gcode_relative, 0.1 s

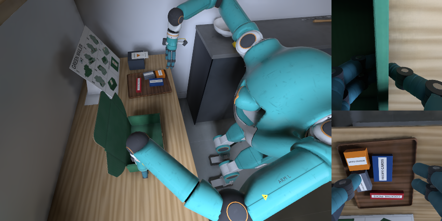R 414 -395 970, 14 1 -99, -3 100 0, 66, tips 0 -42 145, 12 41 147, -12 41 147. L 586 138 834, 0 2 -100, 7 100 2, 4, tips 0 7 142, 12 -15 145, -12 -13 146. Base. Camera 530 352 1508, -8 -60 -80, -99 14 0

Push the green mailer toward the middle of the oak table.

T1 G91 G1 X0.0 Y0.0 Z0.0 A0.0 B0.0 C0.0 S66.1
T2 G91 G1 X0.0 Y0.0 Z0.0 A0.0 B0.0 C0.0 S0.6
M100 (base) -1.0 0.0 0.0
